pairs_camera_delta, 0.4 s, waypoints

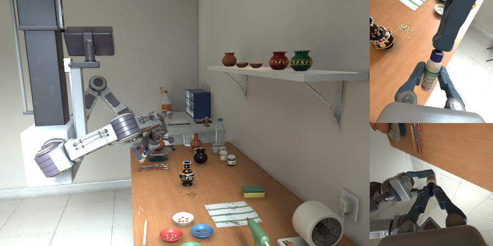R -174 124 1401, -37 58 73, 39 81 -44, 8. L -197 157 1447, 39 81 -44, -84 13 -52, 23. Base. Camera 611, -1 -98 -21

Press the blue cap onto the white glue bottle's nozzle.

R: position x=+0 y=+0 z=-1 rotation rx=+0.0 ry=-0.1 rz=+0.0 grip=+22 | L: position x=+0 y=+0 z=+0 rotation rx=+0.1 ry=-0.1 rz=+0.2 grip=-9 | base forward=+0 left=+0 turn_left=+0.0
